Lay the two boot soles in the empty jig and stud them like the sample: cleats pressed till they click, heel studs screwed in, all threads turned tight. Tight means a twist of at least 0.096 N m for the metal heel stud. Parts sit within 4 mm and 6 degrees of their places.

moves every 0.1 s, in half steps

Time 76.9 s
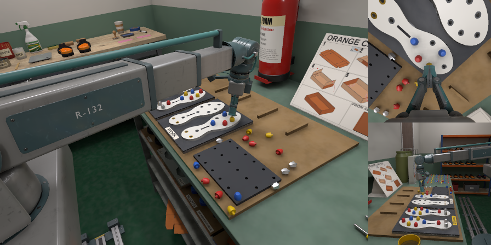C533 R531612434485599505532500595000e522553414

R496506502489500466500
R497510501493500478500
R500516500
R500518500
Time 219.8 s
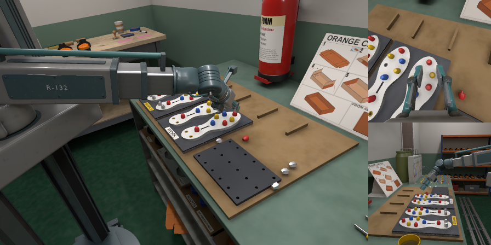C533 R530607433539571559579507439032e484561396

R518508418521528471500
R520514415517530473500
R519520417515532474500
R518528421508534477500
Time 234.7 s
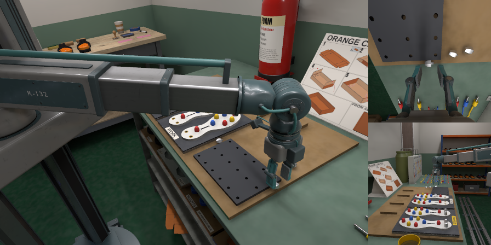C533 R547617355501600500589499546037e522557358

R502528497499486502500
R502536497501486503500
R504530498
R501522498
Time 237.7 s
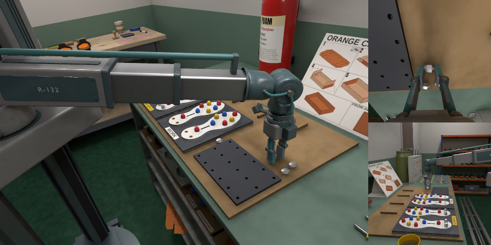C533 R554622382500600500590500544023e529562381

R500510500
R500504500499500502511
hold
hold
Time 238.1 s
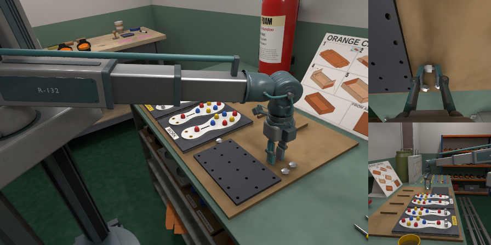C533 R554624382500600500590500544023e530563381

hold
hold
hold
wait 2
R500490500
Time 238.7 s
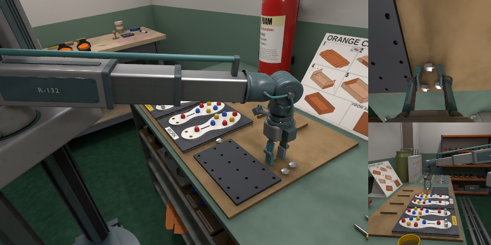C533 R554624382500600500590501544034e530563381

R500480500503500499500
R500468500509506494500
R500464500517514485500
R502462501526524479500
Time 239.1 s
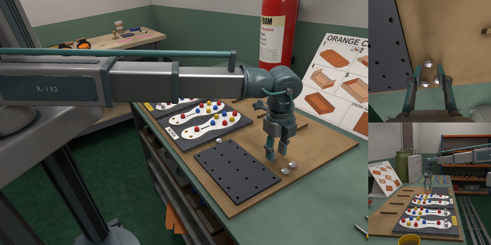C533 R554619382505600506592493540034e528559379

R501462503534532474497
R502462504539536473500
R501462503542540472500
R501462503544542474500
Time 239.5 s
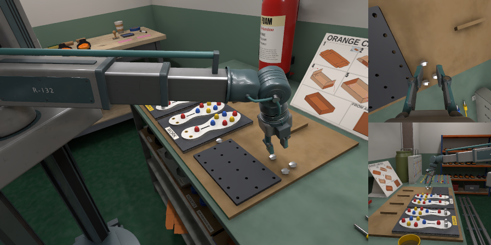C533 R554612382524594525595472515031e518556371

R499462502545542475500
R499462502547544476500
R497460501546544477500
R493460500546546480500
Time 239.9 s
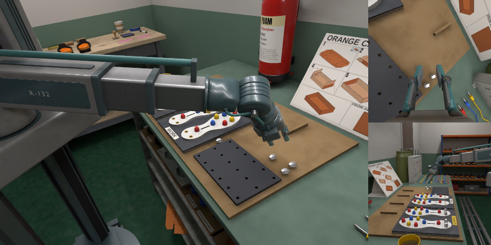C533 R554606383544580540590460481031e506556363

R488466500550548482500
R485488497554550487500
R485514497558554492500
R489532498560558496500
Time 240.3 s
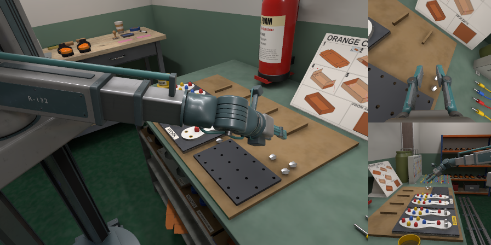C533 R552604383563562546575466443031e493562360

R492542497561560502500
R494546498562562504500
R497548498559558505500
R498546499542542506500
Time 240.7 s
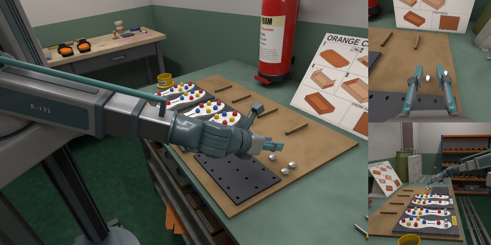C533 R551612382578548541549494413031e484575362

R498540499523522505500
hold
R500512500
hold
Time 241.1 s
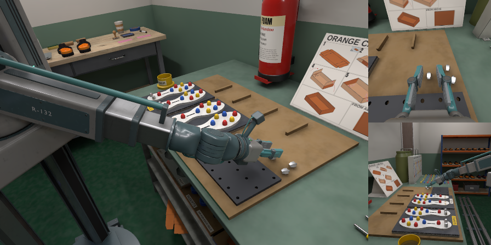C533 R551616382579547539544500410031e483580363

hold
hold
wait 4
R502504504496506509500
R505508508492512519500
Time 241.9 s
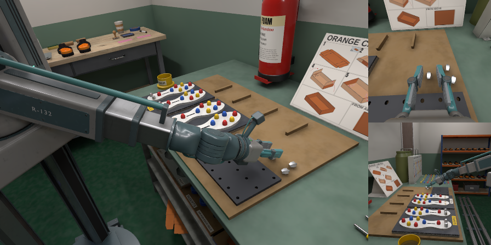C533 R551616382579548538544500410031e483580363

R508510510488518526500
R508510510488518526500
R507512504491514518500
R503516502
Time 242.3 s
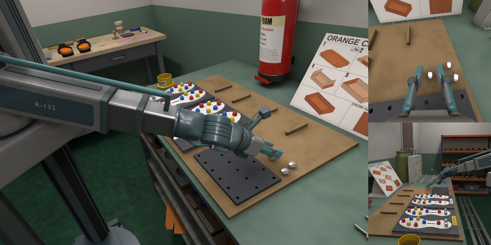C533 R552618384574561528535500406031e486576370

R501520498
R500522500
R500520500
R500516500
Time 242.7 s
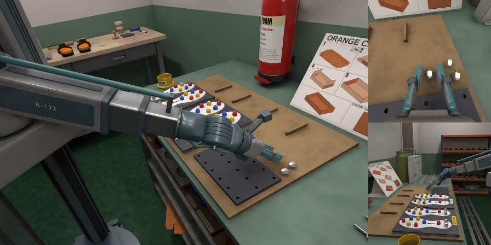C533 R552621384574562526533500406031e487578370

R500510500
hold
hold
R500500500500500500469
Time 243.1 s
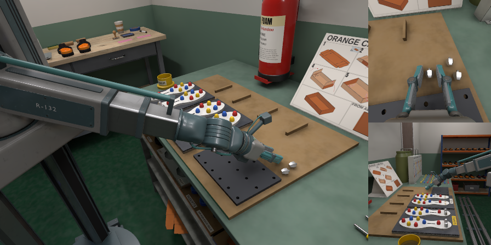C533 R552623384574562526534500406031e487579370

hold
hold
hold
hold
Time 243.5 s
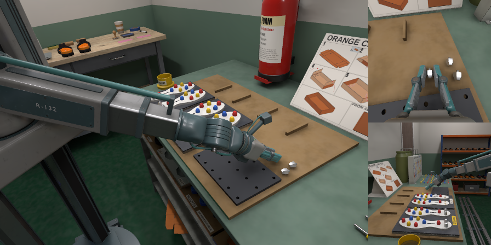C533 R552623384574562526534500406018e487579370

hold
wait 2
R500494500
R500490500500498500500
R499486502496490507500
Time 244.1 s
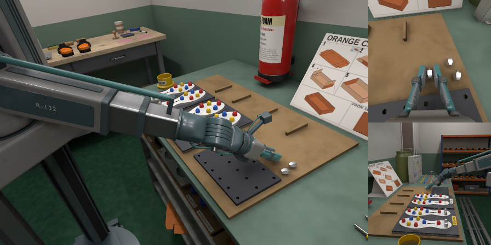C533 R552622384574562526534500406018e487578370

R500486500492482512500
R500488500488476518500
R501490498485472523500
R502496497484470525500
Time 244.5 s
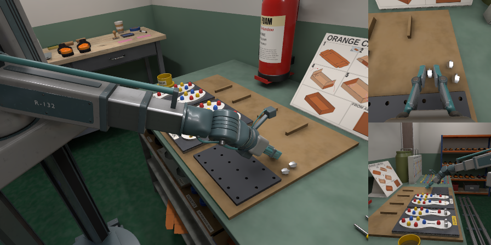C533 R552620384564570531545498411018e492573368

R505498496483470527500
R503504495483472530500
R502506497483476530500
R499510497485480526500
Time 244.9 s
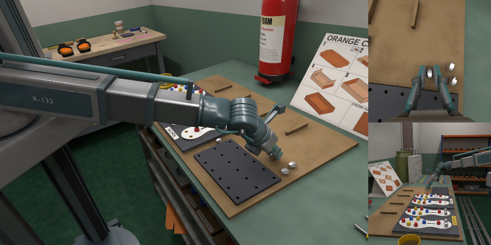C533 R553620383546583533560498420018e502568367

R501512498489484521500
R501514498493490514500
R500514500
hold
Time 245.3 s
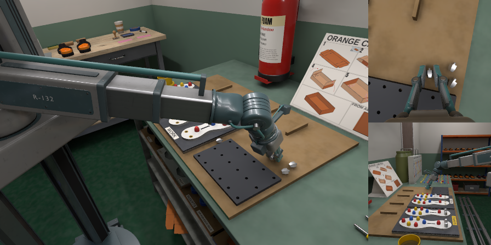C533 R553622383535588531566500425018e509567367

R500504500500500500511
hold
hold
R500502500
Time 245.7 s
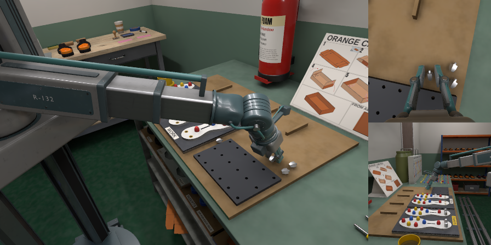C533 R553623383535588531566500425028e509567367

hold
hold
hold
hold
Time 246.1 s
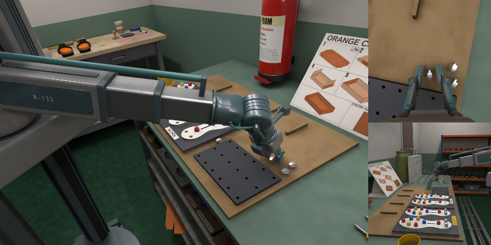C533 R553623383535588531566500425029e509567367

R500490500
R500480500501498498500
R500476500510496492500
R500478500520494484500
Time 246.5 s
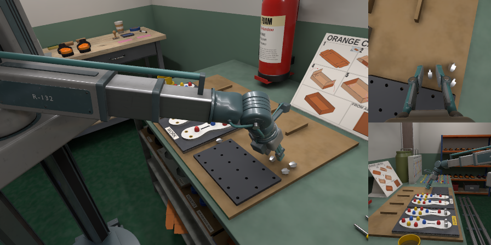C533 R553620383537587534567501426029e508566366

R500480500528494475500
R500482500531494470503
R498484499532498469500
R498486499532500466500
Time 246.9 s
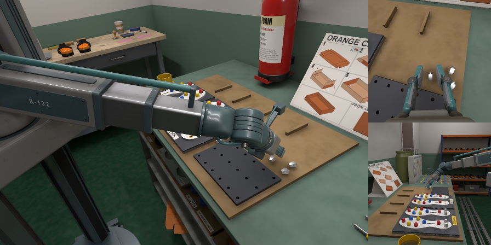C533 R553617383549572550569503428032e502569359

R498488496530502465500
R494490494528506464500
R494494491522508469500
R491500492518508476500
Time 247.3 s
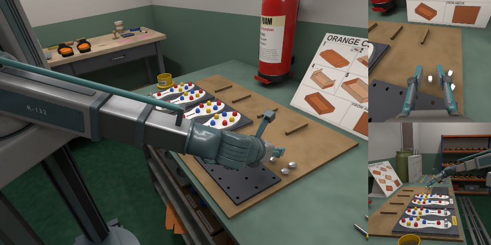C533 R552616382562554557568501426032e494577354

R493502493
hold
hold
R500502500
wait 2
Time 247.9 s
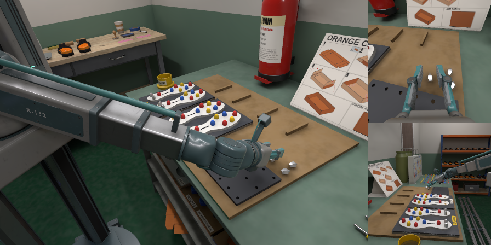C533 R551616381566547558566500425032e491580353

hold
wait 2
R500504500494502506500
R502508501487504513500
R502510501482506520500
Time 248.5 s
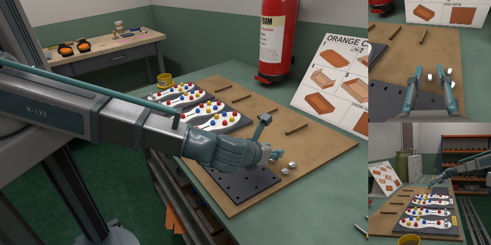C533 R551617381565551556566500424032e491579354

R501512503482506520500
R502514501488504514500
R502516501
R500520500
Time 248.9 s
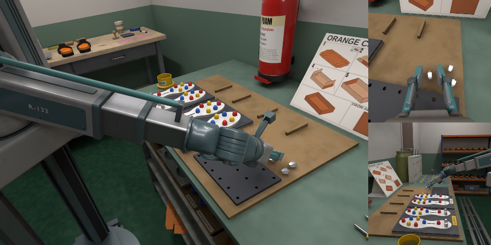C533 R552619382561561550564500423032e493576357

R500524500499500502500
R500522500
R500516500
hold
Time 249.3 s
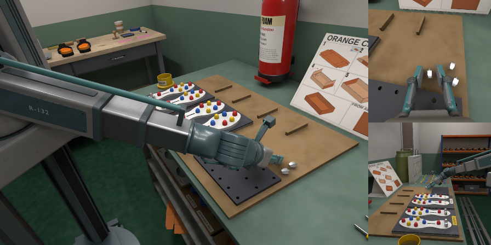C533 R552623382561562550564500423032e494579357

hold
hold
R500500500500500500468
hold
hold
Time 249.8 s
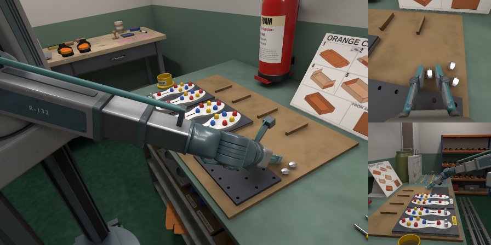C533 R551623382561562550564500423020e494580357

hold
hold
hold
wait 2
R500494500
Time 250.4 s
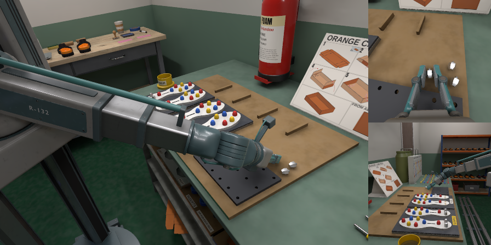C533 R551623382561562550564500423018e494580357

R500490500500498500500
R500486500494490501500
R502486501488480504500
R502488501481472507500
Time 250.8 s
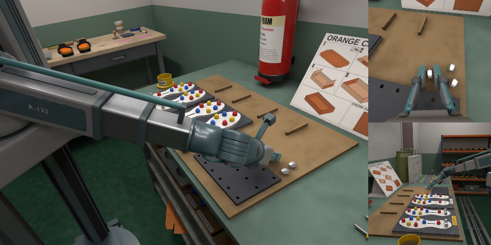C533 R552621382558563551567498426018e495577357

R502492504479468510500
R503494502478466512500
R503496502477466514500
R505500503477466516500
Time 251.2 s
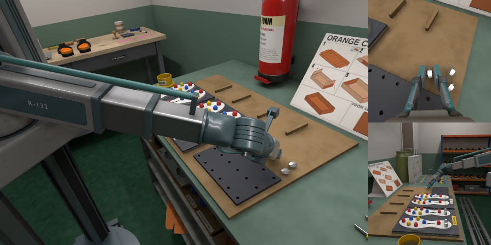C533 R552620382543573552581494441018e503572356

R505502503477466516500
R505504503476466518500
R504506501476468518500
R503510502482474517500
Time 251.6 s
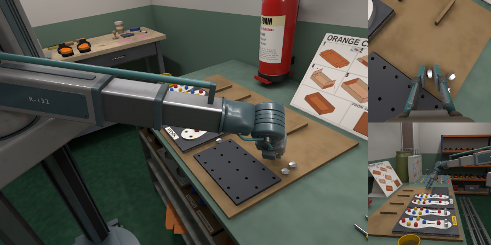C533 R553620383525584548591496459018e514567359

R502512501486480515500
R502512501
R502512501
hold
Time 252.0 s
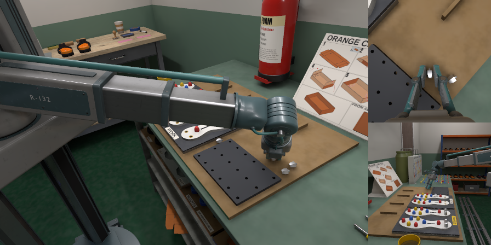C533 R553622383515588545595500468018e520567360

R500504500500500500511
hold
hold
hold
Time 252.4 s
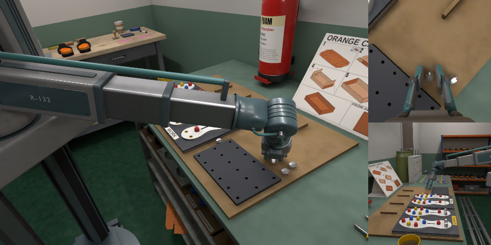C533 R553623383515588544595500468029e520568360

R500500500
hold
hold
R500490500
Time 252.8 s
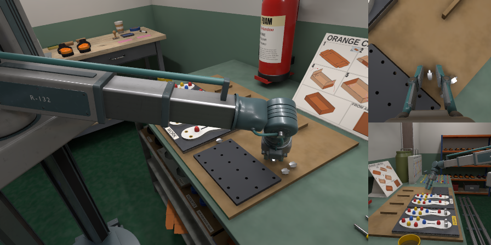C533 R553623383515588545595500468029e520568360

R500482500503500499500
R500476500512498496500
R500476500523498494500
R500480500534498491500
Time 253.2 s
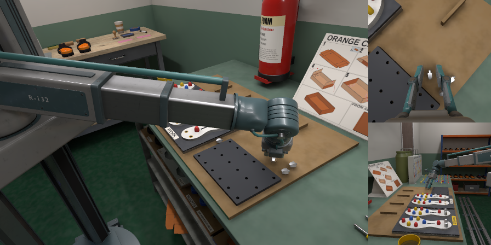C533 R553619383517584552595500468029e519566358

R500484500541498489503
R498486499544498488500
R499486497545498486500
R499488494544500483500
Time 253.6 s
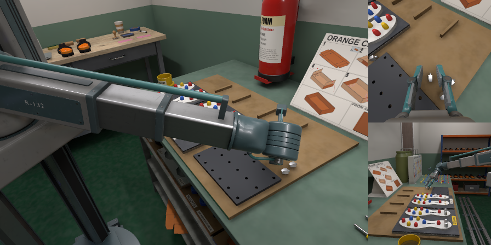C533 R553617383521569569595501469032e517572348

R498490492543502482500
R497496491536504485500
R496502488528504490500
hold
